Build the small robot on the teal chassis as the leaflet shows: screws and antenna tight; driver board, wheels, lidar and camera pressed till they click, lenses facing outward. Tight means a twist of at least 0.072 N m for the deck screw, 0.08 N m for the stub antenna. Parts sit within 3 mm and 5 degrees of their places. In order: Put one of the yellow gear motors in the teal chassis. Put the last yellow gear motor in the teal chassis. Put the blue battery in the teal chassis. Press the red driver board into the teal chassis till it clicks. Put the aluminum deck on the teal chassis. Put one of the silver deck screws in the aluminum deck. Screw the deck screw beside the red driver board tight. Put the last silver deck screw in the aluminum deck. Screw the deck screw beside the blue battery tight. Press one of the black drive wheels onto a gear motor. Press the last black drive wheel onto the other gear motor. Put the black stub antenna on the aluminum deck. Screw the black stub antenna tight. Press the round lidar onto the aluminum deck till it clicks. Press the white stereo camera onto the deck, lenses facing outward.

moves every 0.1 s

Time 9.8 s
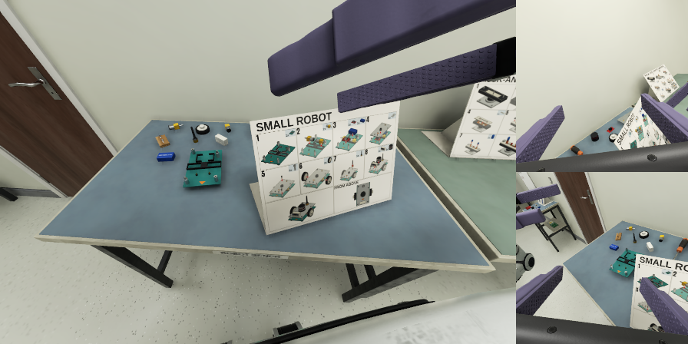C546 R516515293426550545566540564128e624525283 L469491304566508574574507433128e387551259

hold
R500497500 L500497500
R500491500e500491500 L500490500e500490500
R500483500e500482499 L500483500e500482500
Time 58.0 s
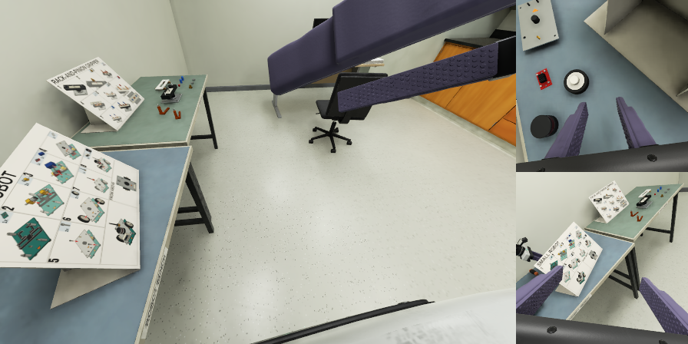C546 R516515293426549546566540564128e624524284 L331601282499588547599508487048e371536187

B559500500
B563500500
B564500500
B563500499
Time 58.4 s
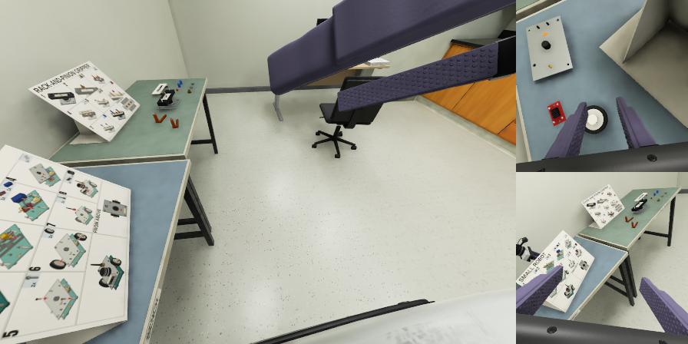C546 R516515293426550545566540563128e624524283 L332601282499588547599508487048e371536187

B560500499
B555500500
B547500500
B538500500
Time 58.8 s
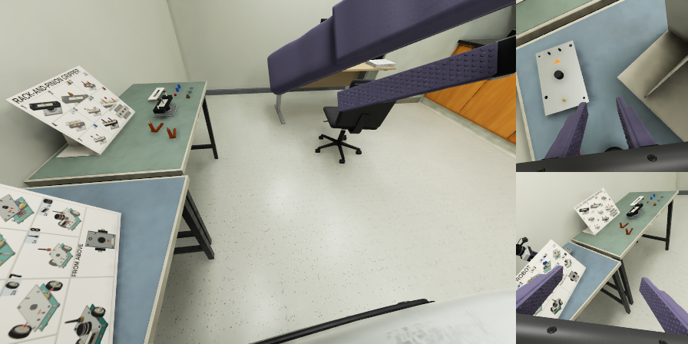C546 R516515293426550545566540563128e624524283 L332601282499589546599507487048e371536186

B528500500
B517500500
hold
B500500503
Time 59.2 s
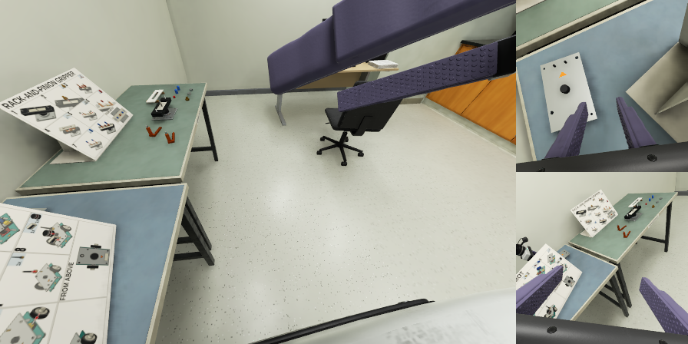C546 R516515293426550545566540563128e624524283 L332601282499589546599507487048e371536186

B498500509
B499500515
B501500520
B501500525
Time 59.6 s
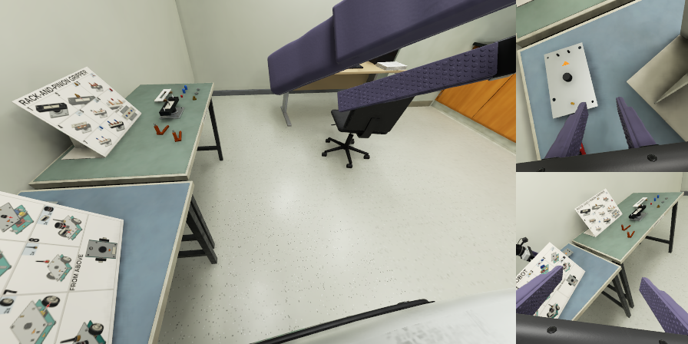C546 R516515293426550545566540564128e624524284 L332601282499588547599508487048e371536187

R499500500 B501500530
L500500499 B500500536
B500500541
L499500499 B500500545
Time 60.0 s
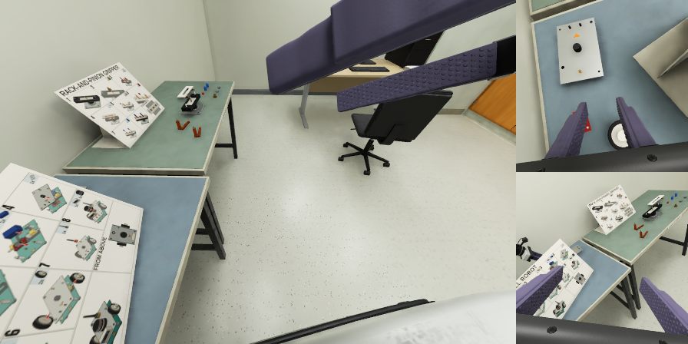C546 R516515292426550545566540564128e624524284 L332601282499588547599508487048e371536187

B500500550
B500500554
B500500558
B500500562
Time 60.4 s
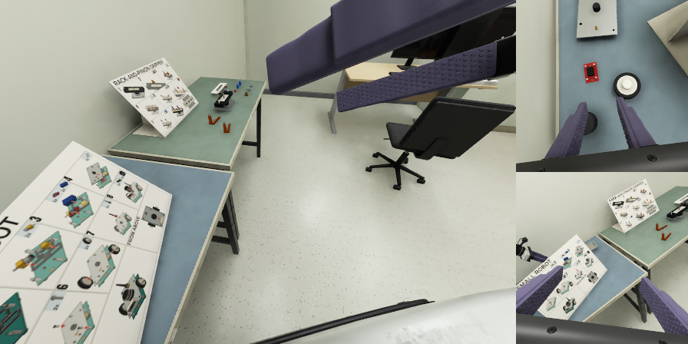C546 R516515292426550545566540564128e624524284 L331601282499588547599508487048e371536187

L500500499 B500500566
B500500569
B500500572
B500500575
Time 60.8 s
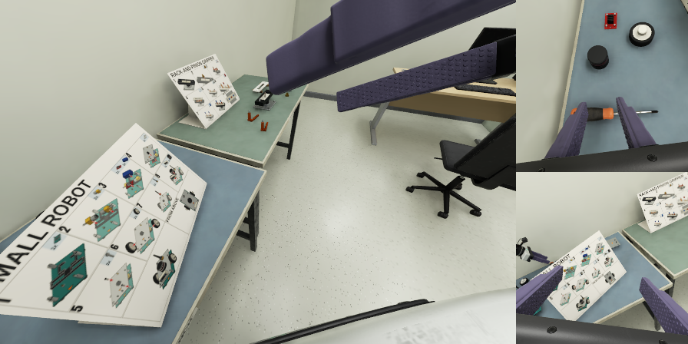C546 R516515292426550545566540564128e624524284 L331601282499588547599508487048e371536186

B500500578
R499500500 B500500580
B500500581
R500500500 B500500582
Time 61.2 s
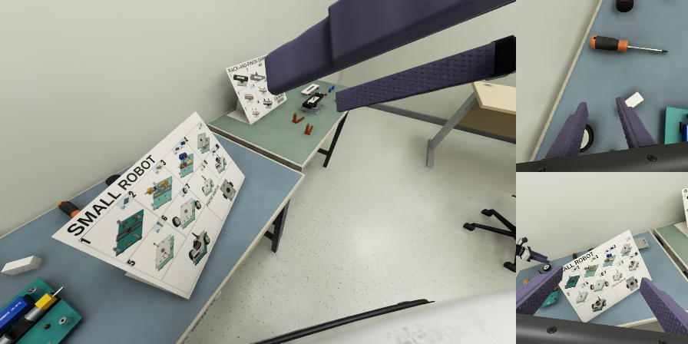C546 R516515293426550545566540564128e624524284 L331601282499588547599508487048e372536186

B500500584
B500500585
B500500585
B500500584
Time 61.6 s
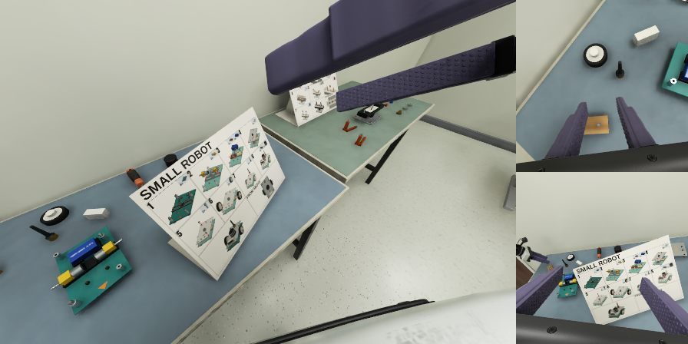C546 R516515293426550545566540564128e624524284 L331601282499588547599508487048e371536186

B500500584
B500500584
B500500583
B500500581
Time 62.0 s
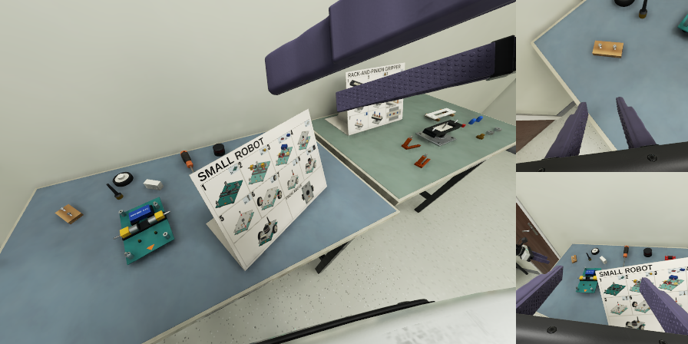C546 R516515293426550545566540564128e621524288 L331601282499588547599508487048e372536182

B500500579
B500500577
B500500575
B500500572
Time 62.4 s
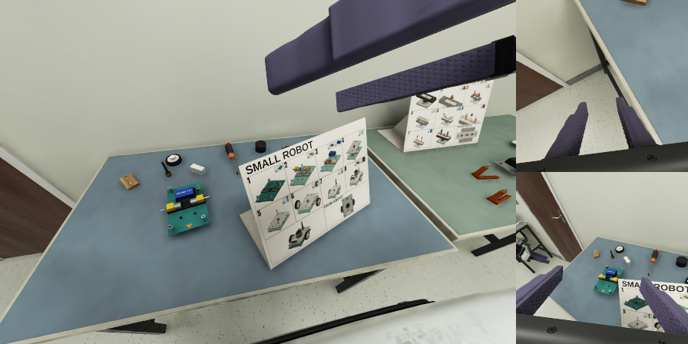C546 R516515293426550545566540564128e624524284 L331601282499588547599508487048e372536186

B500500569
B500500565
B500500561
B500500558
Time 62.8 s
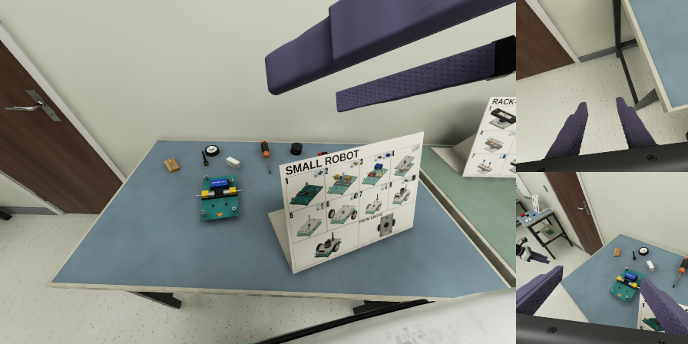C546 R516515293426550545566540564128e624524284 L331601282499588547599508487048e372536186

B500500554
B500500549
R501500500 L500500501 B500500544
B500500540
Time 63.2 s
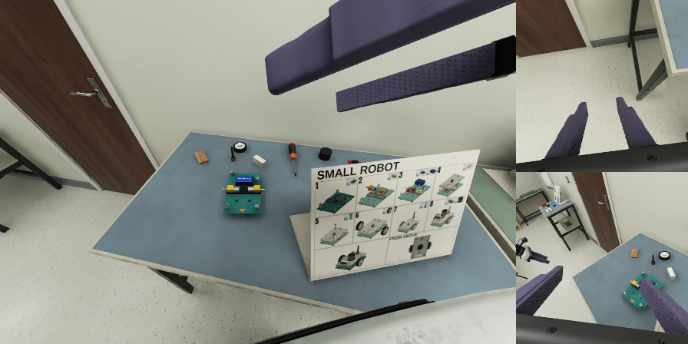C546 R516515293426550545566540564128e624524284 L331601282499588547599508487048e371536186

B500500535
B500500530
L501501500 B500500525
L501500501 B500500519
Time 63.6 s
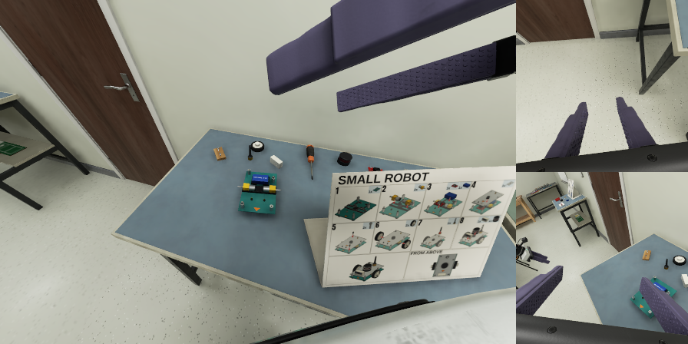C546 R516515293426550545566540564128e624524284 L331601282499588547599508487048e371536187

B500500513
R501500500 L500500501 B500500508
B501500504
B509500501
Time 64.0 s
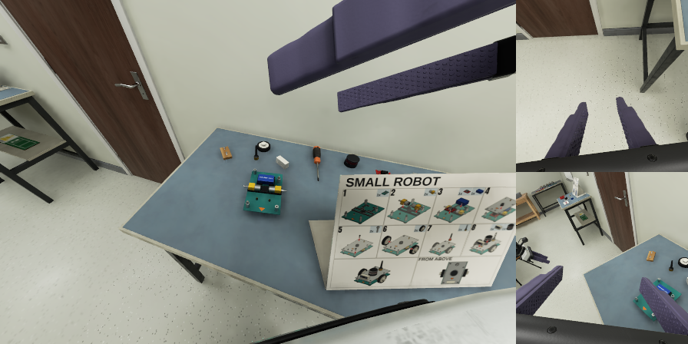C546 R516515293426550545566540564128e624524284 L332601282499588547599508487048e371536187

B520500499
B525500499
B517500500
hold
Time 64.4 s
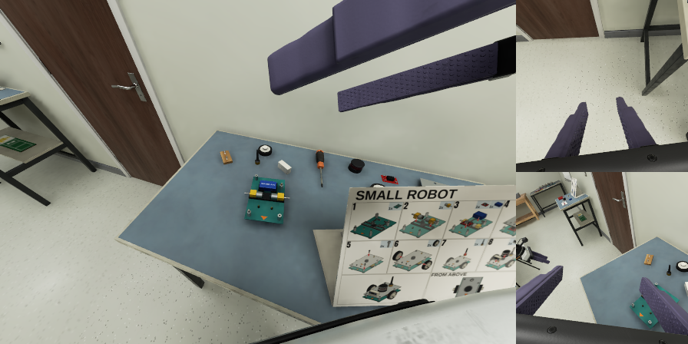C546 R516515293426550545566541563128e624524282 L332602282499589546599507487048e372536186

hold
hold
hold
hold
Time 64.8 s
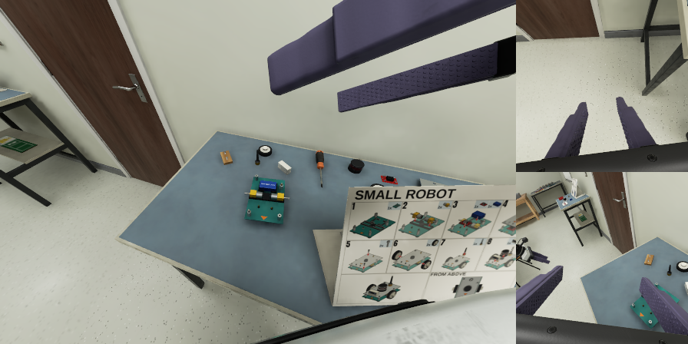C546 R516515293426550545566540564128e624524284 L331601282499588547599508487048e371536187

hold
hold
hold
hold
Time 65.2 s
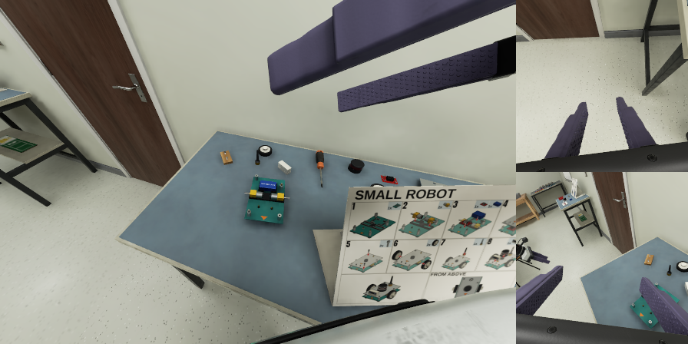C546 R516515293426550545566540563128e624524284 L332601282499588547599508487048e371536187

Re503497494
Re509494486
Re511492481
Re510492481
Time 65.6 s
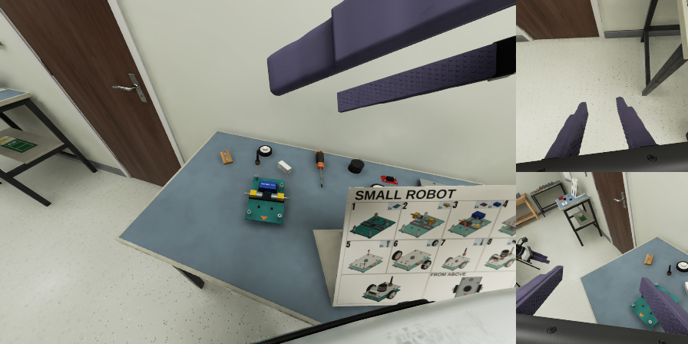C546 R516515293426550545566540563128e627522279 L332601282499588547599508487048e371536187

Re508493483
Re507493484
Re506494485
Re505495487
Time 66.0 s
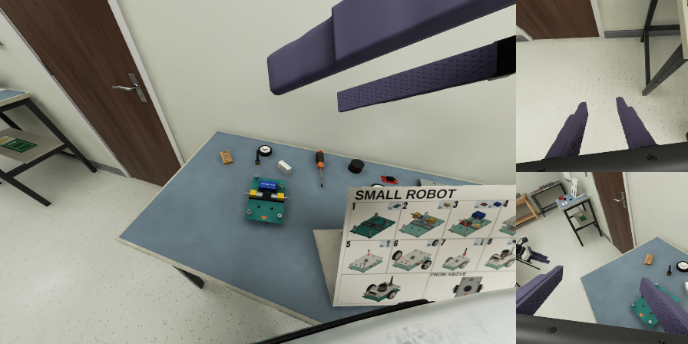C546 R516515293426550545566540563128e630519272 L331601282499588547599508487048e371536187

Re504495488
Re504495489
Re503495489
Re503495489
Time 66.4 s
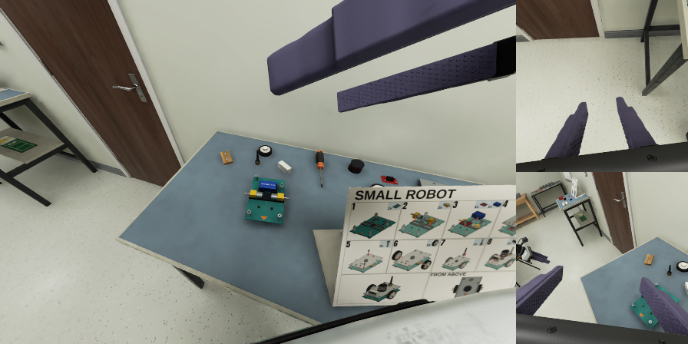C546 R516515293426550545566540563128e632517267 L331601282499588547599508487048e371536187

Re503496490
Re502496491
Re502496491
hold
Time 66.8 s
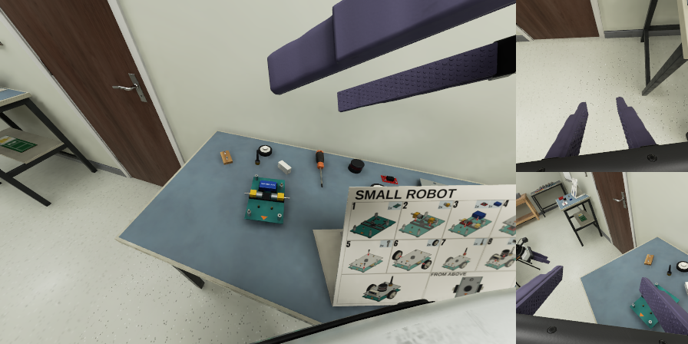C546 R516515293426550545566540563128e633515263 L331601282499588547599508487048e371536187

hold
hold
hold
R507504507498501500460
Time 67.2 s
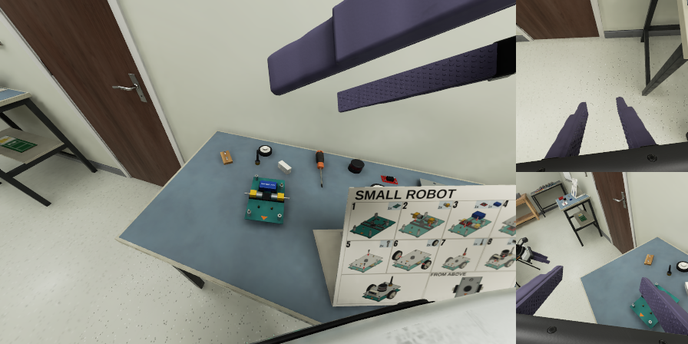C546 R516515293426550545566540563128e634515262 L332601282499588547599508487048e371536187

R515508516495503499460
R525513524492505499460
R533518529489507499500
R540525530484511498500
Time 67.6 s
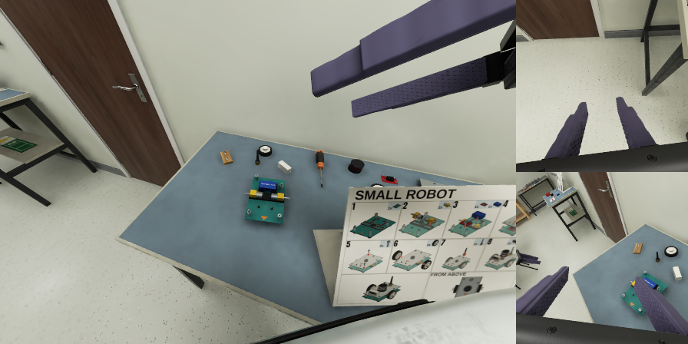C546 R526521302429556544570547554109e636524260 L332601282499588547599508487048e371536187

R545530529480515497460
R546535525477519496460
R546538521476522495477
R547538523476524494500
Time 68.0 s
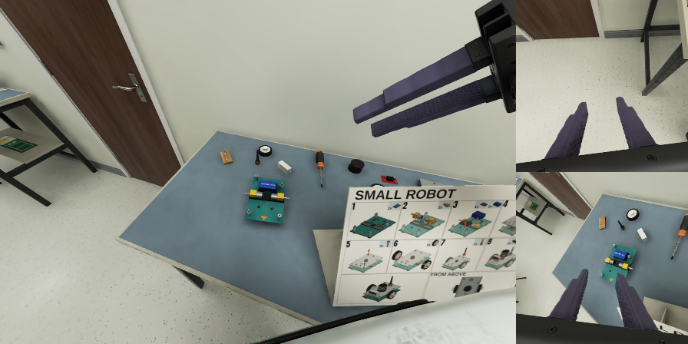C546 R548538315446575538583555510046e637530258 L332601282499588547599508487048e371536187

R547536527477525493500
R547536529478527492500
R547536529479529492500
R547537529481530491500
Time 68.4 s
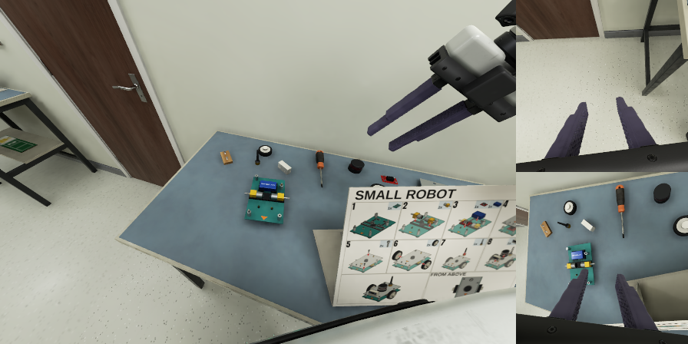C546 R569554328468591527582541460046e636529261 L332601282499588547599508487048e371536187

R547537529483531489500
R547537528485532488500e492487517
R547537527488533487500e491486517
R547536528490533486500
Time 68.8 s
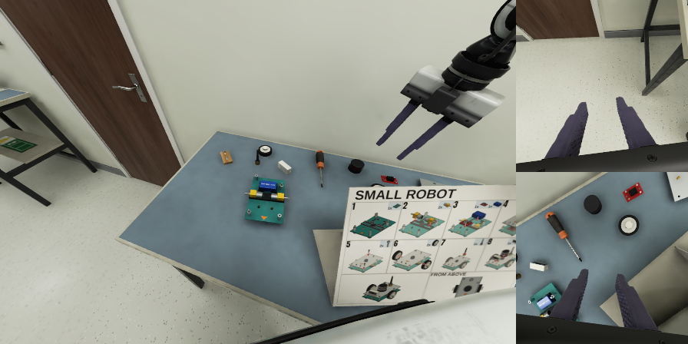C546 R586568338492598516561517423046e633524269 L332601282499588547599508487048e371536187

R545536528492532486500
R544537528494531485500
R544538527496529485500
R543538527498527485500
